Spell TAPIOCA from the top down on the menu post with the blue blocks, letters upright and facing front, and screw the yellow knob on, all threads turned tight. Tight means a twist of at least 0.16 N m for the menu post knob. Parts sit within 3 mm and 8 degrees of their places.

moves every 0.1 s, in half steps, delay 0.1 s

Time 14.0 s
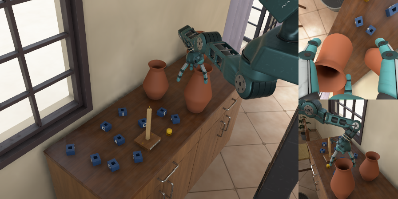C539 R568714574500600499418500557148t500416653i573542653m427542653e569638523

hold
R487508498501498501500t500506500i495497500m505497500
R470520497503496503500t500512500i490494500m510494500
R449536492501492504500t500511500i490494500m510494500
R433550488503486506500t500509500i491495500m509495500
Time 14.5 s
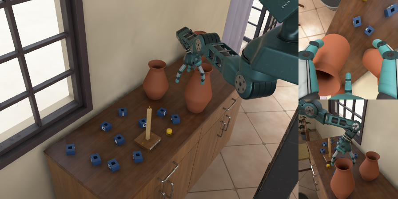C539 R565716574499600500417499556139t500422653i567539653m433539653e568639523

R433550488505486506500t500506500i491495500m509495500e470570479
R445540487505488506500t500505500i491495500m509495500e477578475
R458536484504490504500t500505500i491495500m509495500e483562478
R463532485504490504500t500507500i491495500m509495500e482536483
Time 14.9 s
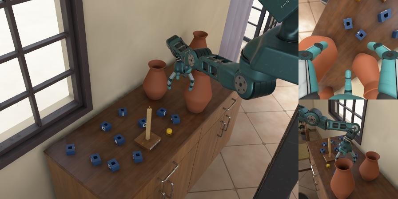C539 R551726571495600503412494548114t500433653i555532653m444532653e562654518

R462534488504488504500t500508500i490494500m510494500e484530482
R461548484508482503500t500508500i490494500m510494500
R460562477513474502500t500508500i490494500m510494500
R469564474515468502500t500508500i490494500m510494500
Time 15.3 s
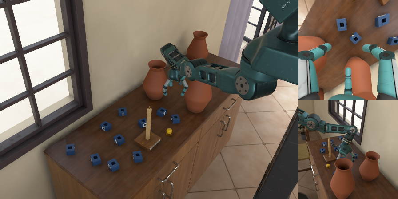C539 R542736567492599507407490536087t500443653i543525653m457525653e558665512

R493558477520460501500t500508500i491495500m509495500
R517554477524454497500t500509500i495497500m505497500
R527546470524446494500t500512500i496498500m504498500
R527538465523442493500t500502499i496498499m504498499
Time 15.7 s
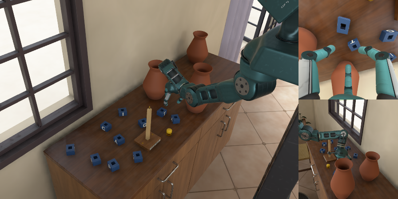C539 R541749562489598518401488502066t500454653i534519653m466519653e561688497

R525530459522442488500t500510497i485491495m515491495
R521522454521444484500t500505500i500500499m500500499
R519516456519448483500t500508499i494496498m506496498
R522512461518454481500t500500501i507504502m493504502
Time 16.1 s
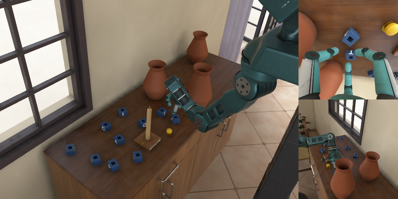C539 R546755553488595528409500459049t500463652i526515651m474515651e570706476

R520514468517464482500
R515518475514472485500
R509524483509482489500
R503526492505490493500
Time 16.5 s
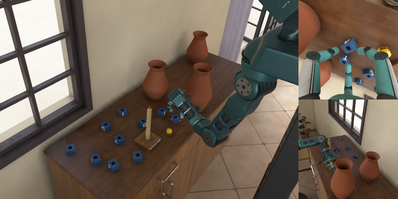C539 R550758547491593536423517438056t500463652i531518652m469518652e577713462

R502518496
hold
hold
hold
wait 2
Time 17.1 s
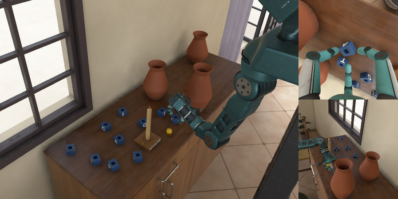C539 R551761546492593537426519436057t500463652i531518652m469518652e579714459

hold
R499516501
R500532503
R501538501
R500536500
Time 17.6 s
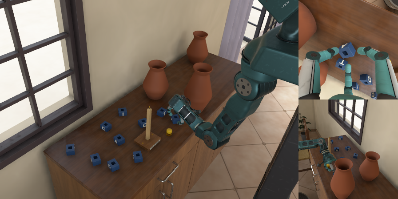C539 R551763546492593536425519436057t500463652i531518652m469518652e579714459

R499528499
R500518500t500502500i498499500m502499500
R500512500t500508500i493496500m507496500
R500506500t500511500i490494500m510494500
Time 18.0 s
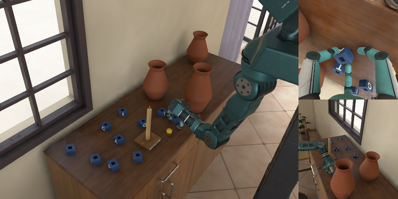C539 R551770546492593536426519436057t500463652i531518652m469518652e579714459

R500504500t500512500i491495500m510494500
Rt500499500i490494500m499500500
Rt500502499i498499500m503498499
Rt500509496i494497496m512493495
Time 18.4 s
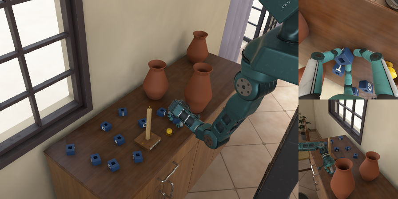C539 R551771546492593537425519436040t500470653i520512652m473516654e579714459

Rt500517494i488493492m520488491
Rt500520492i483490490m524486488
R500496500i488493493
R497476500500502503500i495497498
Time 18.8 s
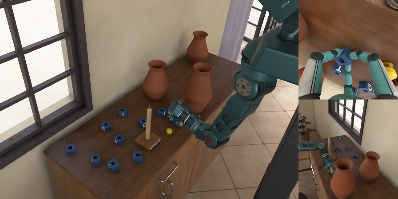C539 R551772546492593537425519436029t500471652i508505645m474515652e579714459

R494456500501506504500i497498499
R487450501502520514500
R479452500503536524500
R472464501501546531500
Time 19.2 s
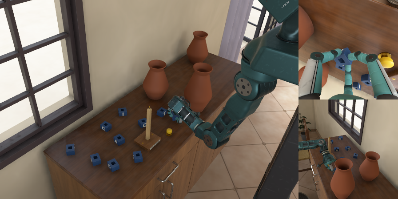C539 R550766546491592537422517439028t500471652i507504645m474515652e578714460

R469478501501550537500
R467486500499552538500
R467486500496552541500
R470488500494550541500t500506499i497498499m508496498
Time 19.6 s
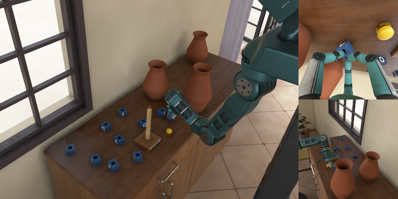C539 R543758547482588544405496470015t500479650i505503645m483510649e575712463

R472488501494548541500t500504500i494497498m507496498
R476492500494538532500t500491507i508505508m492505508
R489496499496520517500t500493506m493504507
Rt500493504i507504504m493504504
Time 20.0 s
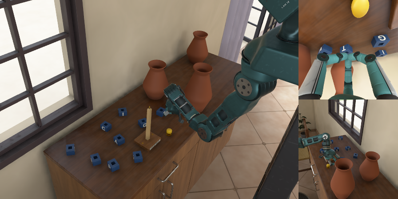C539 R537756547474583549406466507000t500490647i505503646m493504646e573711467

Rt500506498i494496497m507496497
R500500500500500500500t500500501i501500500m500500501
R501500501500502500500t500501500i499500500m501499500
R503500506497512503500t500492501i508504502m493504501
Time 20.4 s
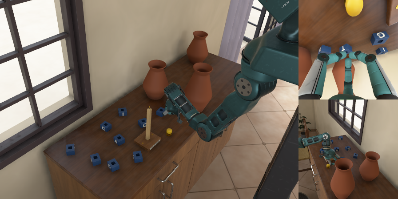C539 R536756547473583549408462512008t500486651i509505650m490506650e573711467

R504500513494522505500t500484501i516509502m485509501
R506502519494534508500t500479501i521512501m480512501
R510502523494542511500i517510501
R513502529492550512500
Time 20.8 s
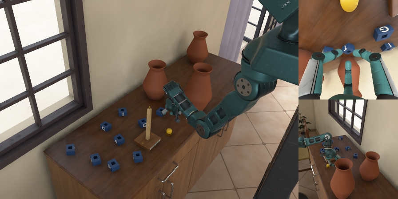C539 R537756549477583551413459528040t500470653i523513652m476514652e571709471

R514502530492556515500m496502500
R515500529493558517500
R514498528495558515500
R516498526496558514500
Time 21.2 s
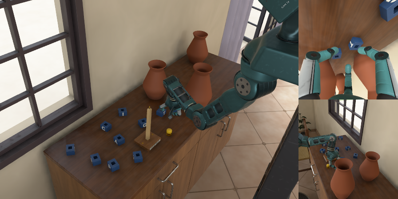C539 R540756555488584553433454558059t500462653i533519653m468519652e569704479

R517498525498558515500
R517496525501560516500
R517494525503560516500
R519496524505558514500
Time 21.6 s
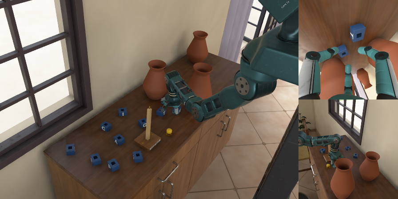C539 R544756561504584553475449582060t500462653i533519653m467519652e568700486

R519498521506554513500
R517500519508550512500
R515504516507544510500
R512514513505536509500
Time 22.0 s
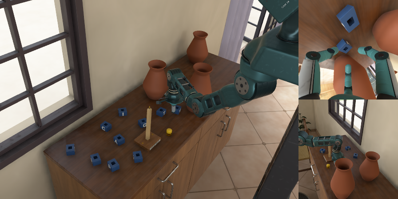C539 R548755566518583553515445582060t500462653i533519653m467519652e568697490

R509522510507528507500
R505526506506516503500
R501524501501506501500
R500512500
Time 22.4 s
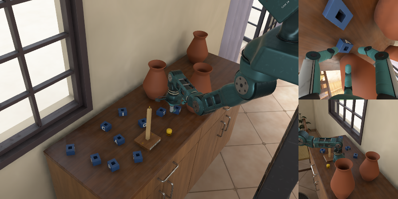C539 R551760568525582551535443574060t500462653i533519653m467519652e569696491

hold
hold
hold
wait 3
R499500496501498499500
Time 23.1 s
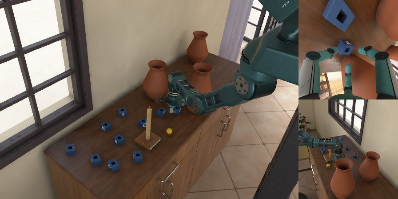C539 R551761568525582551536443574060t500462653i533519653m467519652e569696492

R500504492503494500500
R500518494
R500530497
R500536500
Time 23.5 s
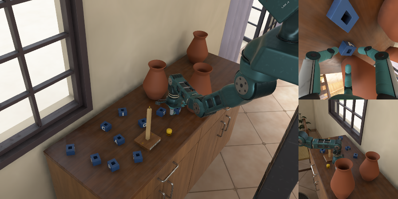C539 R551764567524582553534442574060t500462653i533519653m467519652e569698490

R499536501
R499528501
R500518500t500503500i497498500m502499500
R501518499t500506501i492495500m507496500
